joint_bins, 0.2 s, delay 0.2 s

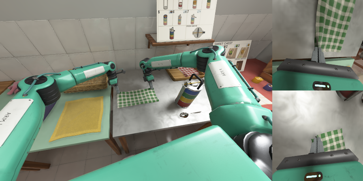R joints 96 36 -118 78 -76 91 -47, 612 -314 30, -36 -20 -91, -93 12 34, 2. L joints 87 3 -105 54 118 -84 -50, 645 -37 32, -36 -13 -92, -93 13 35, 2. Torso joints 583. Base. Camera 133 -25 574, 65 -21 -73, -30 -95 0

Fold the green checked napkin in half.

128 128 128 127 128 128 128 0 128 128 128 127 128 128 128 0 128 128 128 128
